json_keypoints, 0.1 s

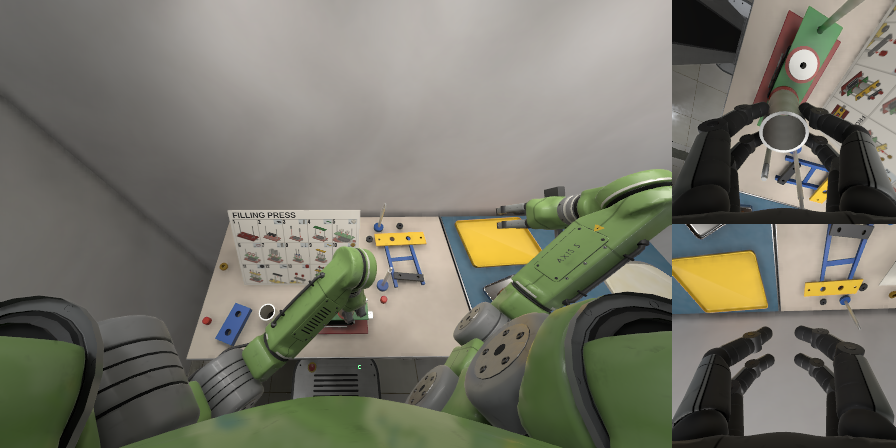R 440 -461 1196, 50 0 -87, 0 100 0, 24, tips 18 -20 147, 18 20 147, -18 20 146, -18 -20 147. L 278 -33 1008, 0 1 -100, 91 41 0, 31, tips 19 23 146, 18 -24 146, -18 -24 146, -18 25 146. Base. Camera 103 -2 1672, 56 0 -83, -1 -100 0
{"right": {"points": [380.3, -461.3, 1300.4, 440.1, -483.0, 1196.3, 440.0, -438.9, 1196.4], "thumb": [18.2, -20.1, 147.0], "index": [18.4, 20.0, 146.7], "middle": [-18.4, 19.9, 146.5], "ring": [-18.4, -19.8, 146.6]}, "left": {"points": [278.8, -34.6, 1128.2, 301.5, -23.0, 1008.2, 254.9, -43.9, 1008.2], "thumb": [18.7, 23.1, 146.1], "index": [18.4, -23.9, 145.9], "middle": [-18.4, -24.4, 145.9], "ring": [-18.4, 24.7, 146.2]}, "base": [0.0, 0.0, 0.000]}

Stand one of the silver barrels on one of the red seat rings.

{"right": {"points": [380.1, -461.2, 1300.5, 439.9, -483.1, 1196.4, 439.8, -438.6, 1196.5], "index": [18.4, 20.3, 146.8], "middle": [-18.4, 19.6, 146.8], "ring": [-18.4, -20.1, 146.7]}, "left": {"points": [277.5, -34.6, 1127.2, 293.9, -26.0, 1007.3, 261.0, -40.8, 1007.2], "thumb": [17.9, 9.9, 142.0], "index": [18.4, -3.3, 138.5], "middle": [-18.4, -3.1, 138.3], "ring": [-18.4, 2.3, 137.7]}, "base": [-0.1, -0.1, 0.000]}
